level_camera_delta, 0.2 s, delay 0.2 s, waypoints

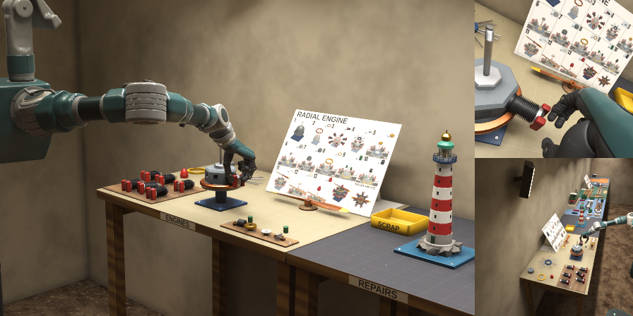R 0 516 2024, -8 99 10, 85 1 52, 24, tips 16 32 122, 23 72 124, 6 69 123, -10 40 63, -21 39 57. Base. Camera 1433, 0 22 98, 100 0 0

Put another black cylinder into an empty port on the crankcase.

R449443521497527499519t499487502i500504501m500507502r500500503l500500503 B500499498
